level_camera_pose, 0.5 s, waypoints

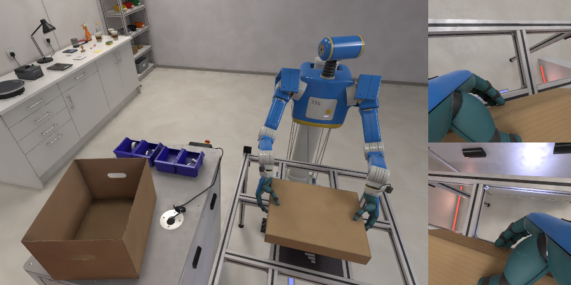R 242 932 735, 43 40 -81, -57 81 10, 57, tips 16 12 124, 21 80 125, 4 89 125. L 595 934 641, -77 40 -50, -55 -81 19, 56, tips 16 -12 125, 21 -78 125, 4 -89 125. Base. Camera 1900, -1 61 79, 100 2 0
R560733434543540419443581510057t500500500i500500500m500500500 L649734410423540450445419519056t500500500i500500500m500500500 B500500500

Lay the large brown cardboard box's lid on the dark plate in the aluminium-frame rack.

R564760431543540419443581510043t498508499i500498500m501490499 L651761407423540450445419519041t499493500i500501500m500509499
